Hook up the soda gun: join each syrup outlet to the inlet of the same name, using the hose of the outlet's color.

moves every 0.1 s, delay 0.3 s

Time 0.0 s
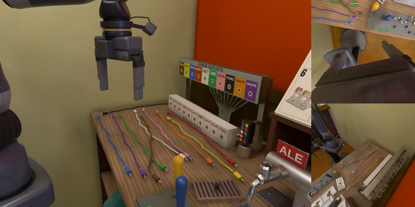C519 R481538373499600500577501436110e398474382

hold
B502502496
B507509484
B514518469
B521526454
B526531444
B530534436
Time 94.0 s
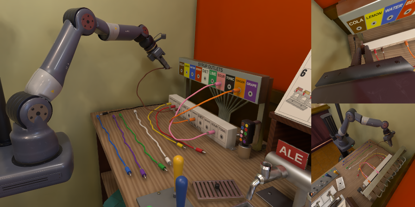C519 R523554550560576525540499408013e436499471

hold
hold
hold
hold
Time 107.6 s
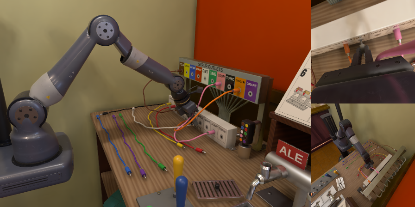C519 R547604479544588519540499408013e458502445

R513499506
R515499507
R515499508
R513499507
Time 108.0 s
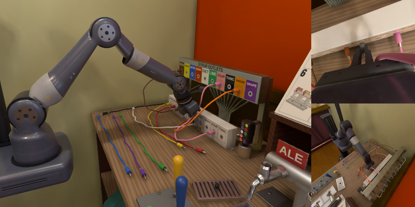C519 R549604480544588519540500408013e459504446

hold
hold
R504499503501499497500
R497499500
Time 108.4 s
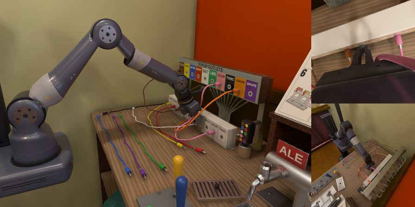C519 R550604480543588519540500408013e460505446

R496499499
R496499499500500500500
hold
hold
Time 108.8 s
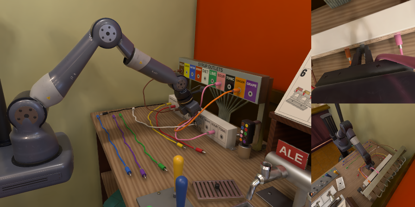C519 R550604480545587519540499408013e459503446

R497499500500499501513
R498499500
hold
hold
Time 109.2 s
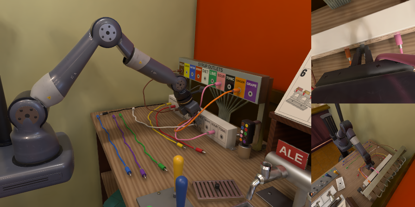C519 R550604480545587519540499408013e459503446

hold
hold
hold
hold
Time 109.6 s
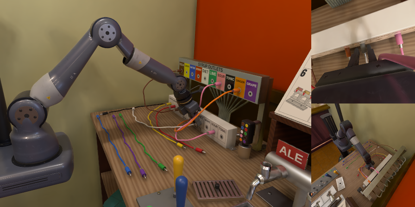C519 R550604481544588519540499409025e459503446

R494489497
R487479496500499500500
R474468497500494500500
R463464501500488500500
R451466507500480500500
R443475513500474500500
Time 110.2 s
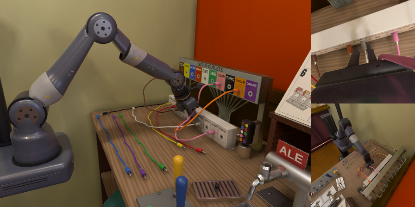C519 R544597480544587521544500410025e453497444

R439485518500471500500
R438493520500471500500
R437498522500470501500
R437501523500470501500
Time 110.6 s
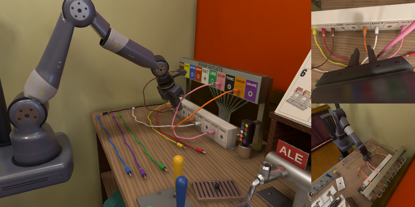C519 R521585485535587535572499430026e436485439

R437504525500470501500
R439507526500470501500
R441510530501470501500
R444513532501471501500
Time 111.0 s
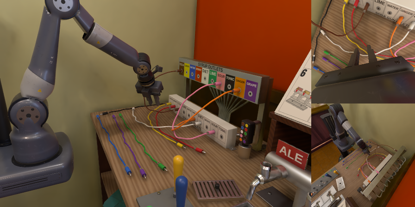C519 R494585495516587546595499468026e426480438

R448518535500471500500
R453521538500471500500
R463521536501476501500
R472519531501484501500
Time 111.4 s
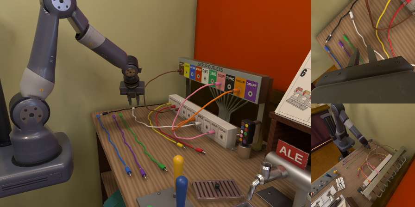C519 R470591509495587549599500511026e424481444

R481515523500491500500
R489509515
R494505507
hold
